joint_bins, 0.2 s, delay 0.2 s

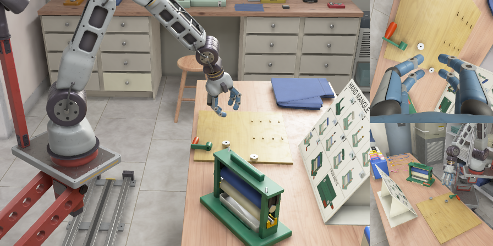R joints 40 20 118 22 25 -32, 725 -325 187, 35 -10 -93, 82 -44 36, 28, tips 19 -22 146, 18 22 146, -18 23 146, -18 -23 147. Torso joints 404. Base. Camera -551 -1165 947, 68 55 -47, 63 -78 -1

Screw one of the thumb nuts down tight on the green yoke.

124 140 119 115 138 118 56 128 128 128 128 128 128 128 128 128 128 128 128 128 128 128 128
